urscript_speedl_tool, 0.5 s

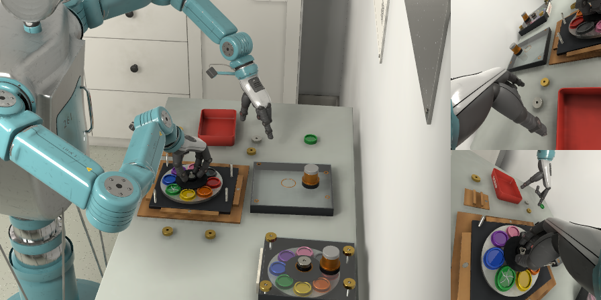R -93 1098 1487, 0 100 0, 79 0 61, 22, tips 15 28 124, 24 65 125, 6 66 125. L 76 1102 1710, 0 100 0, -62 0 78, 70, tips 15 11 123, 15 -104 124, 6 -44 75. Base. Camera 1150, 0 57 82, 100 1 0

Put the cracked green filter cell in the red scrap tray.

speedl(in_tool([0.001, 0.000, -0.030, 0.00, 0.00, 0.00]), a=5) # right
rq_move(236) # right
set_thumb([0.000, 0.000, 0.000]) # right
set_index([0.000, 0.000, 0.000]) # right
set_middle([0.000, 0.000, 0.000]) # right
speedl(in_tool([0.057, -0.011, -0.021, -0.01, 0.00, -0.82]), a=5) # left
rq_move(168) # left
set_thumb([0.001, -0.039, -0.030]) # left
set_index([0.003, 0.043, -0.035]) # left
set_middle([0.000, 0.000, 0.000]) # left
set_base([0.000, 0.000, 0.000])
